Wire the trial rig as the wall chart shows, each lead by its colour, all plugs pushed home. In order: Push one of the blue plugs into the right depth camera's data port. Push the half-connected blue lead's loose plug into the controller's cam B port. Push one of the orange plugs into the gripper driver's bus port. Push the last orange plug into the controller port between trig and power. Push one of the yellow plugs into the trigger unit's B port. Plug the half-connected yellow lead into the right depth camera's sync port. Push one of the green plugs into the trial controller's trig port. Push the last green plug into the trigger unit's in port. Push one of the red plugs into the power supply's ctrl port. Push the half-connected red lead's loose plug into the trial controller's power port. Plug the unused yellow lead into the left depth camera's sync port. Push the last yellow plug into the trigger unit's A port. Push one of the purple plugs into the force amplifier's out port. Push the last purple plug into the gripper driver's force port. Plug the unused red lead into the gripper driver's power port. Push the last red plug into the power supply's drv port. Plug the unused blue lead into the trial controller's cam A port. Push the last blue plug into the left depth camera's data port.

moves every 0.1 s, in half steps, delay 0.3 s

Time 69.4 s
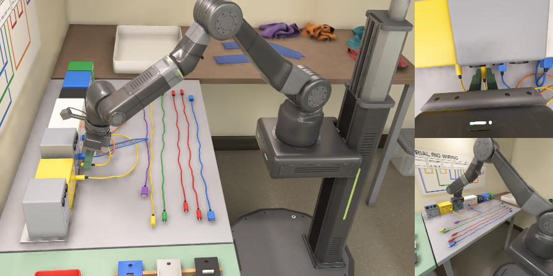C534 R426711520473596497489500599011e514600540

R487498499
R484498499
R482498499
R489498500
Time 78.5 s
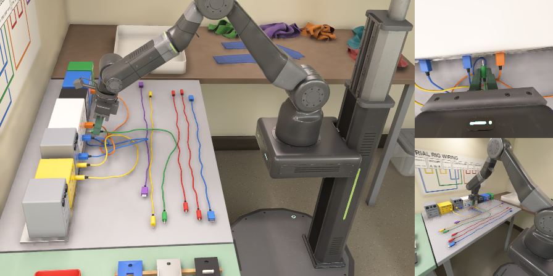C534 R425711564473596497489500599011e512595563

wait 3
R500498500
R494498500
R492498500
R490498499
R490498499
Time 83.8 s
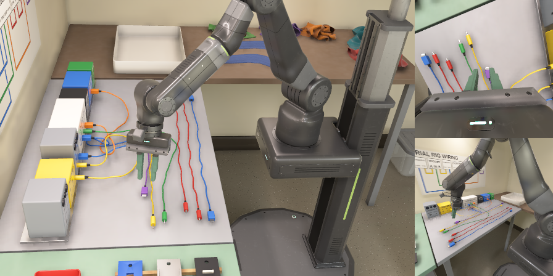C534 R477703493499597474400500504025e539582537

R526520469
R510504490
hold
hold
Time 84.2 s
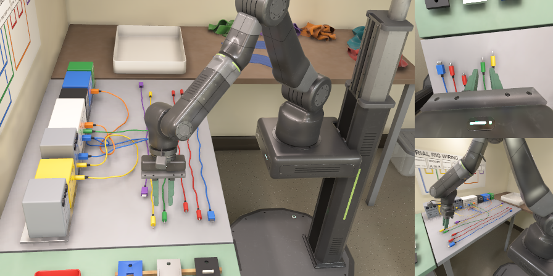C534 R486709479503597475401500488025e540586528

hold
hold
R502514504500502500497
R500530506500506500500
R502538504
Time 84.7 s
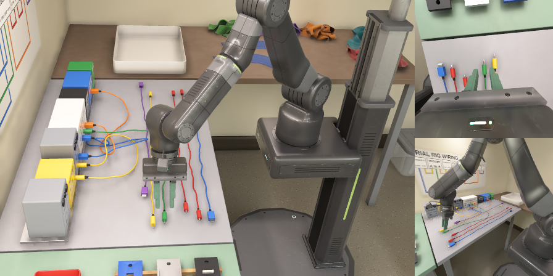C534 R486709479503597474401500489025e540586528

R500532503
R501526501
R501516501
R503508503
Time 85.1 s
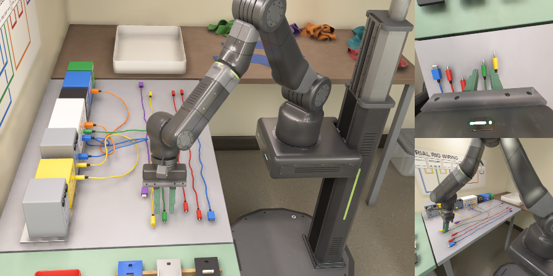C534 R486717479503597474400500491022e538589525

R503504503500500500478
hold
hold
hold
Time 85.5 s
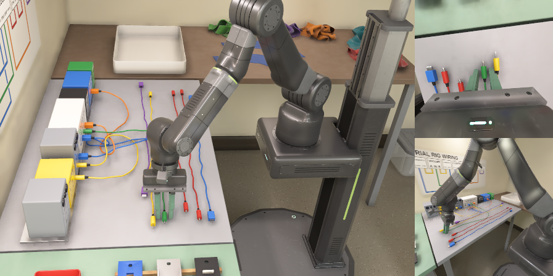C534 R486719480503597474400500491011e537591524

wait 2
R494468503499508501500
R486436506499520501500
R469422512500538500500
R452432516500552500500
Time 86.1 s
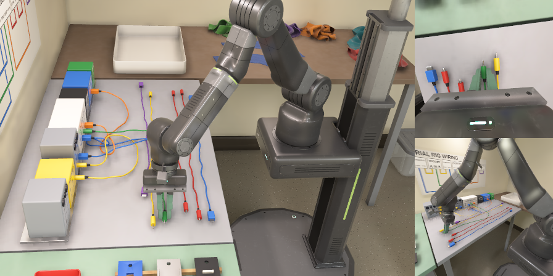C534 R486717479502597474400500494011e537590525

R441448519500558500500
R437462521500558500500
R437474524500560500500
R439480525499560501500
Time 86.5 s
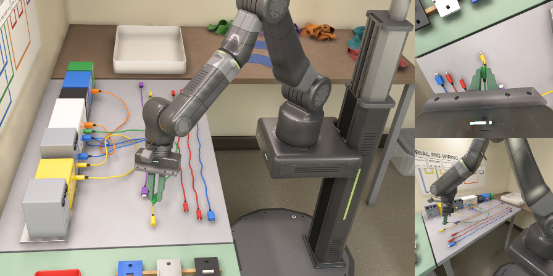C534 R477703482493597475404500528011e540584531

R439486528500560503500
R437490529500560503500
R437494529500558500500
R438494532500558500500
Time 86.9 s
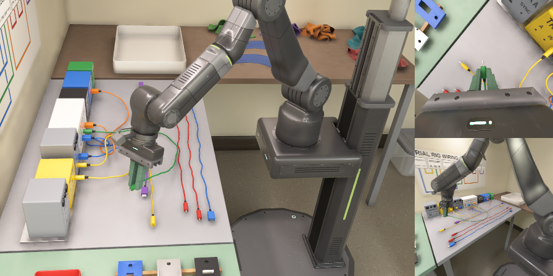C534 R463699487483597480425500566011e537585533

R432500535499560501500
R432506535500558503500
R433532528501550501500
R440554518500538500500
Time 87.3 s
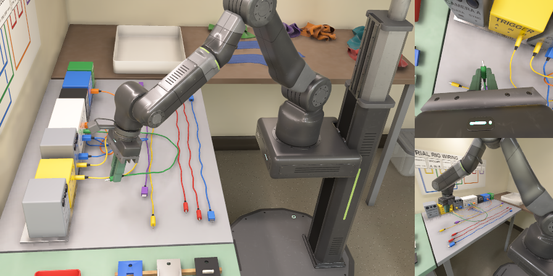C534 R449698494476597489461501592011e531589533

R451558509499522501500
R462542503
R480520501
hold
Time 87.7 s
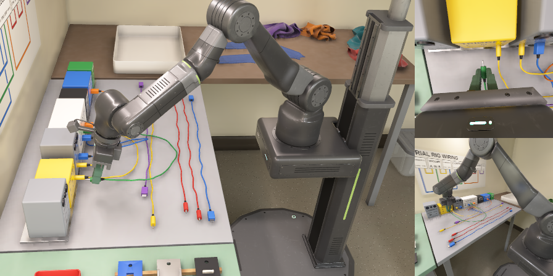C534 R435708498474597497488500599011e521600530

hold
R501498501
hold
R496498502
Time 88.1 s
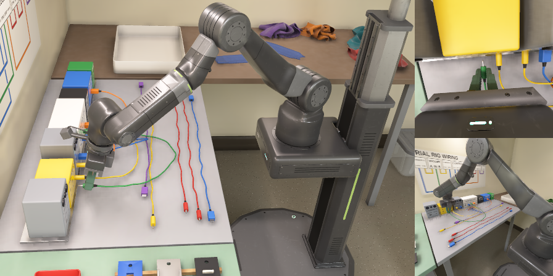C534 R433711498473596497489500599011e519603529

R492498500
R490498502
R492498500
R490496499
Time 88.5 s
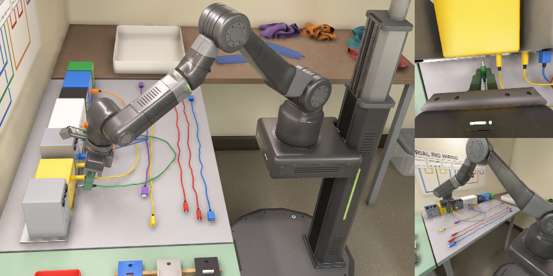C534 R431711497474596497489500599011e518604529

R489498500
R490498502
R490498502
R489498500
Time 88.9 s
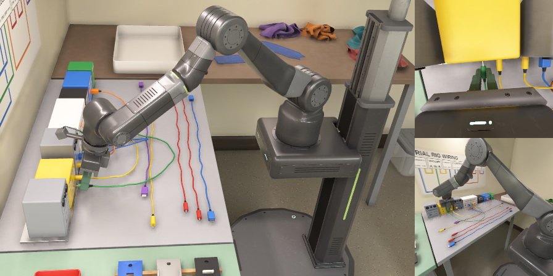C534 R429711497474596497489500599011e517605529

R486498501
R487498499
R484498499
R482498499500500503500
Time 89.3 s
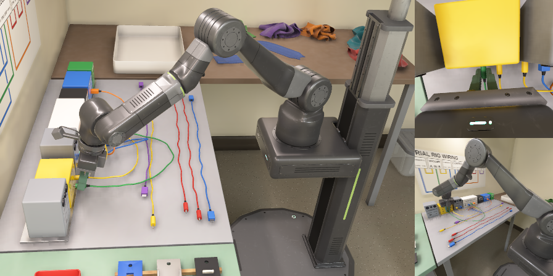C534 R427711497474597497489500599011e516607529

hold
R494498500
R499498501
R500498500
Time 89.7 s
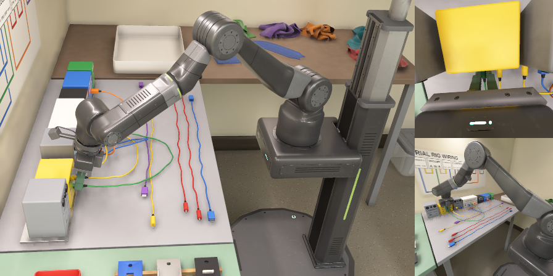C534 R426711497475597497489500599011e515608528

hold
hold
R501498501500500500500
hold
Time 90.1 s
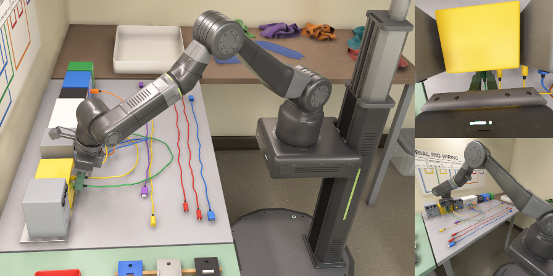C534 R426711497474597497489500599011e515608528

hold
hold
R501498501499500501511
hold
R501498501500500500500
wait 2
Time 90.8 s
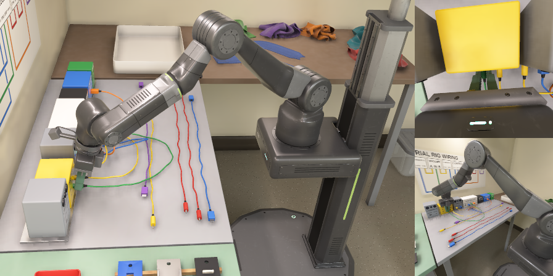C534 R426711497474597497489500599011e515608529

hold
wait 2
R500482503
R503468506500500503503
R521456530500504503500
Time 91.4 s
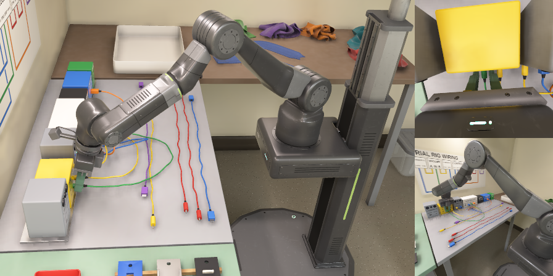C534 R426711497474597497489500599022e515608528

R542456561500510500500
R551464589499518499500
R552480606500526500500
R551490616500530500500
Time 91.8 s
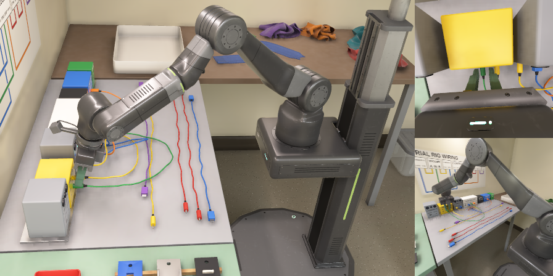C534 R429705501473596498491500600023e520599533

R550494617500534500500
R545496619501536499500
R544496620501538499500
R543496619501540499500
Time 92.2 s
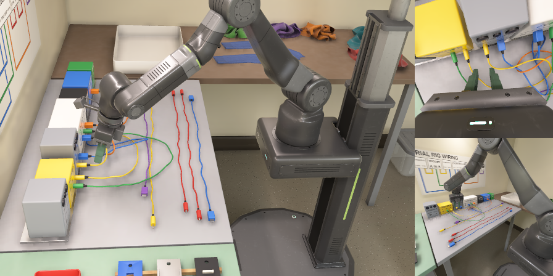C534 R439701523473596502510501599025e527587544

R543496619500542500500
R541498620500542500500
R541500620501542499500
R541500620501542499500
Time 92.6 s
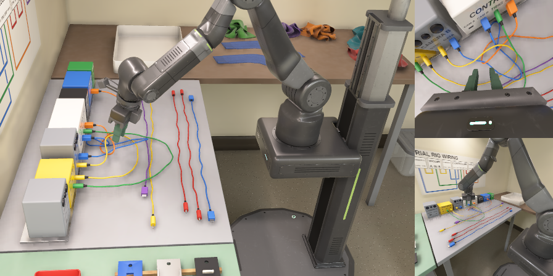C534 R449700549476596510538500592025e531581555

R541500617500544500500
R541500617500544500500
R540500619501542499500
R540502619501540499500
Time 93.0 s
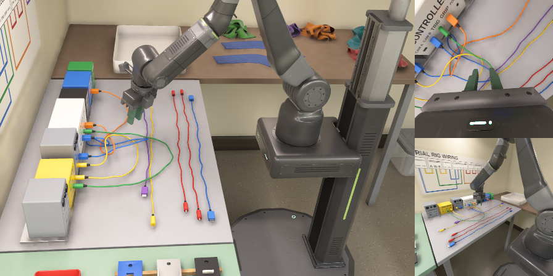C534 R457700574480597517565500576025e533577566

R540504619501540501500
R541506617501540501500
R541506617501538499500
R540510616501534499500
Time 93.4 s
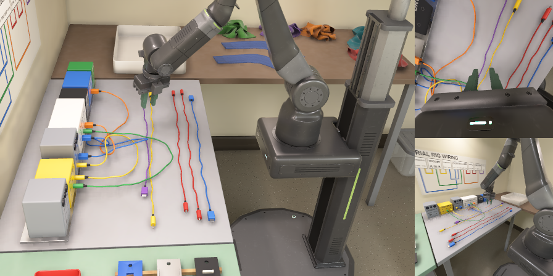C534 R465701600487597521585500552025e534576577

R540512616501532499500
R538516615501528499500
R535520609501524501500
R530524591501516501500
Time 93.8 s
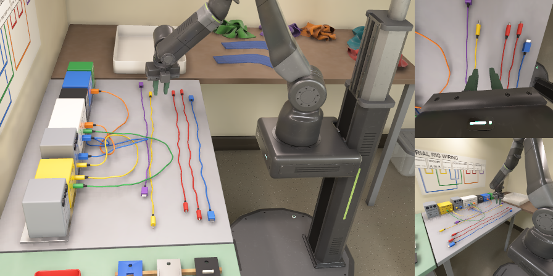C534 R474703625493597524596500527025e533577589

R525526570501508501500
R514518538
R505506513501500499500
hold
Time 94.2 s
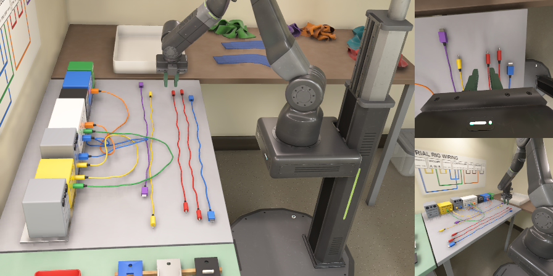C534 R481708647497597525599500512025e530580600

hold
hold
hold
R503498497
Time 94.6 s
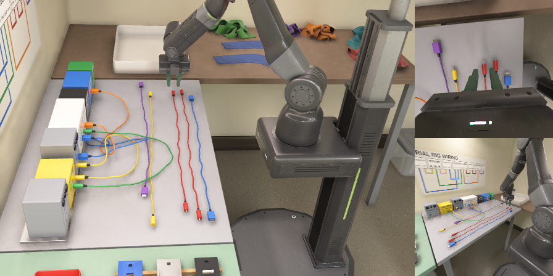C534 R482710650497597525599500512025e530581601

R501498496
hold
hold
hold
R504514498
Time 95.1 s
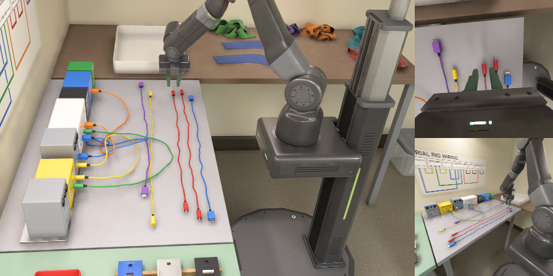C534 R482709650497597526599500512025e530581601

R504528498
R504536498500502500500
R503534500
R501528499
R501520499501500501475
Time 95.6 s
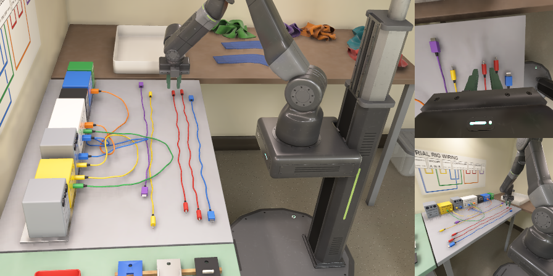C534 R482714650497597526599500512025e527584602

hold
hold
R501498499
hold
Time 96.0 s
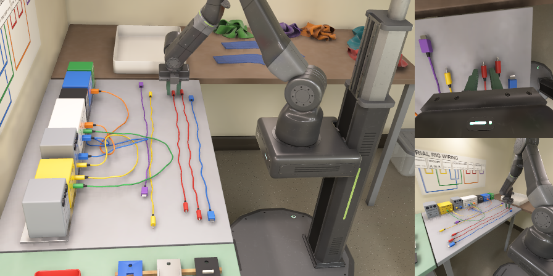C534 R482719650497596526599500511025e524586603

hold
hold
hold
hold
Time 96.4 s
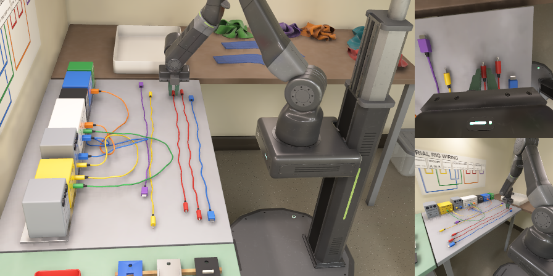C534 R482719650497596526599500511011e524586603

R490470496499494501500
R474444492500488500500
R446434485500472500500
R419442479500456500500
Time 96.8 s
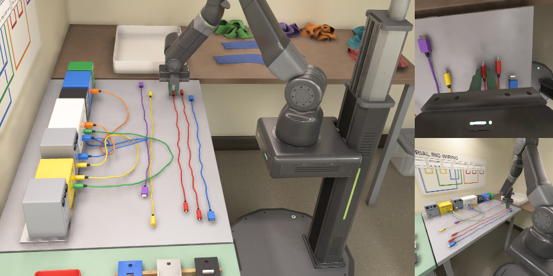C534 R482719650497597526599500511011e525585603

R406452472500448500500
R408462467500444500500
R412472462500444500500
R418478459500444500500
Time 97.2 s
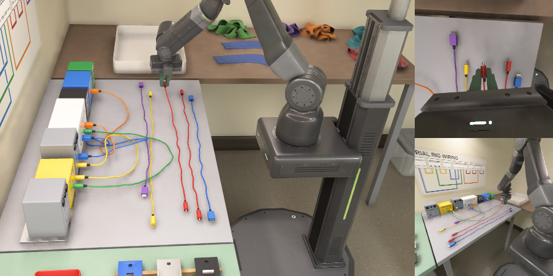C534 R468706646491597524594500535011e526583598

R423482453500442500500
R430484446500442503500
R438486434500444503500
R446490426499444501500
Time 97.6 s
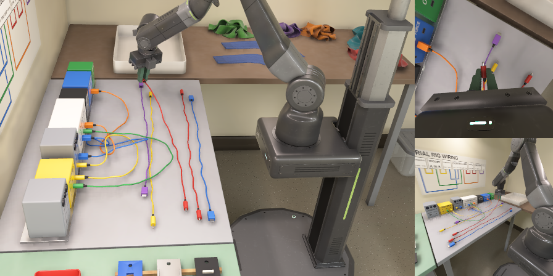C534 R449701638482597519571499570011e522585594

R459492415500442500500
R468496405500442500500
R471500396499444501500
R469508395499448501500
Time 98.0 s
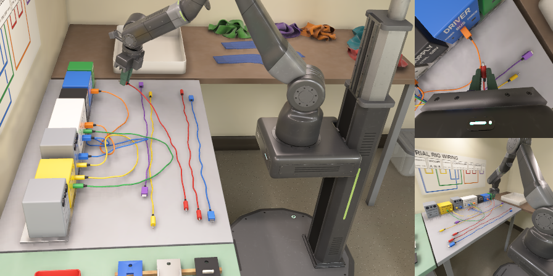C534 R436699624475596509536500593011e519587589

R464532421500460500500
R459554451500476500500
R458558478499488501500
R466542490499496501500
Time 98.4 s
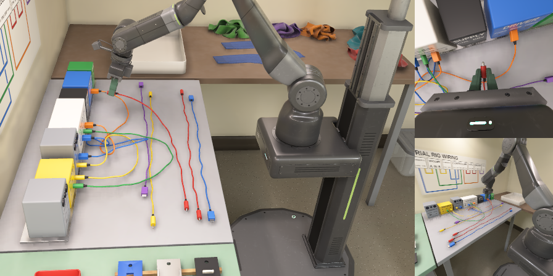C534 R429700602473596499496500600011e515590582

R483520498
hold
hold
hold
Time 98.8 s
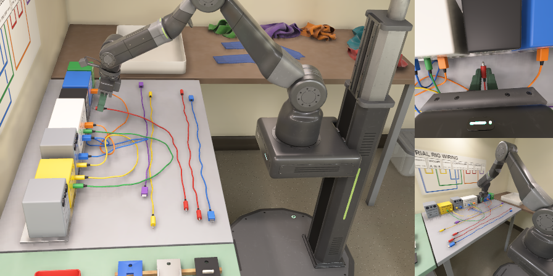C534 R420711598474596497489500599011e508598581

hold
R501500501
hold
hold
hold
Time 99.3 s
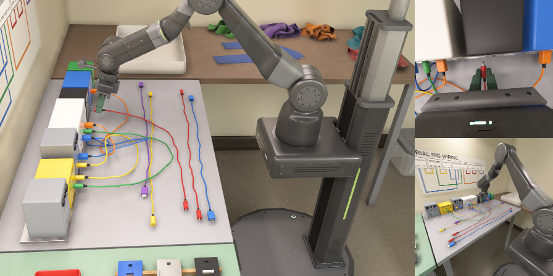C534 R420711598473596497489500599011e508598581

R499498499
R496498499
R491498497
R490496499
R490496499
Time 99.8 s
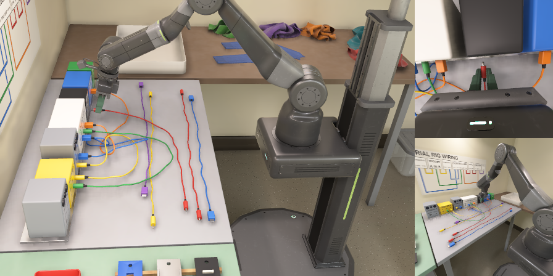C534 R420711598474596497489500599011e507599581

R490498499
R489498498
R491498497
R487498499
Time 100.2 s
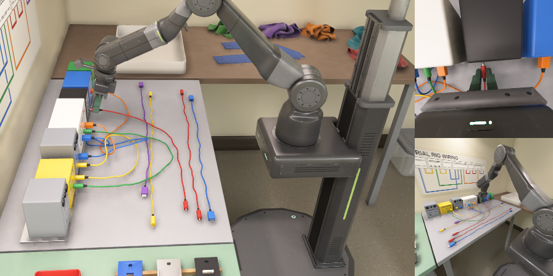C534 R417711598474596497489500599011e506600581

R486498498
R483498498
R480498498
hold
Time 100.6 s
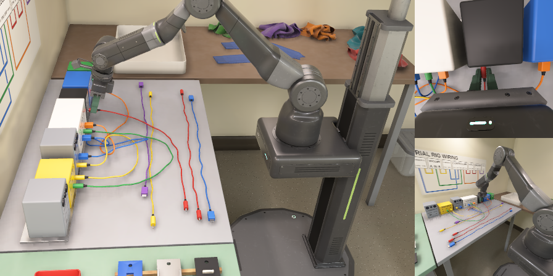C534 R416711597475597497489501599011e505602581

R494498500
R499498501
R500498500
hold
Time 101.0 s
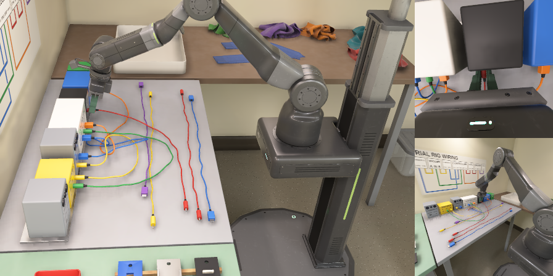C534 R415711597475597497489501599011e504602581

hold
R503498500500500500500
hold
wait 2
R503498500500500500511
